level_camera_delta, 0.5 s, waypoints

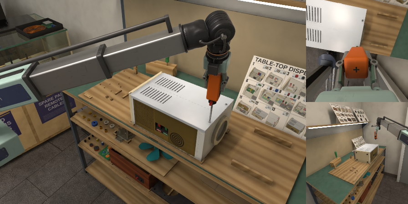R 202 469 719, 12 97 23, 89 0 -45, 41. Base. Camera 829, -1 60 80, 100 2 0

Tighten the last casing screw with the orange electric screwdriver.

R501506500500500500490 B500500500
